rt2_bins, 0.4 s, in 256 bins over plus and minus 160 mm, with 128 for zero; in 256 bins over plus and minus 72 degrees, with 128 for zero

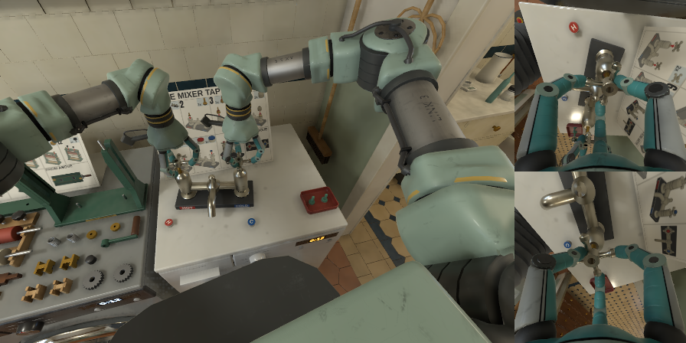R 531 -159 1032, 0 0 -100, 46 -89 0, 47, tips 0 -31 146, 28 15 146, -28 15 146. L 572 16 1032, 0 0 -100, 90 44 0, 47, tips 0 31 146, 27 -15 146, -28 -16 146. Base. Head -22 49. Camera 101 -31 1484, 61 -25 -75, -38 -93 0

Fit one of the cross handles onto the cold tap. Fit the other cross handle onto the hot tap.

0 129 128 121 128 128 128 197 128 128 128 128 128 128 128 128 128 128 128 122 128 128 128 198 128 128 128 128 128 128 128 128 128 128 128 128 128 128
